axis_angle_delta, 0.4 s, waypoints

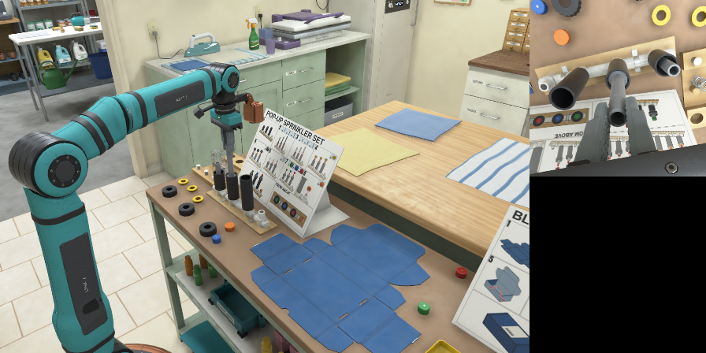R 646 -62 227, 0 0 -100, 38 92 0, 18. Base. Camera -327 -784 793, 74 45 -49, 50 -87 -4

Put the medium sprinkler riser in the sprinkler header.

position: 0.0 0.0 -5.8; rotation: 0.88 -0.47 0.10 0.1; gripper: 1.0
base: 0.0 0.0 0.0
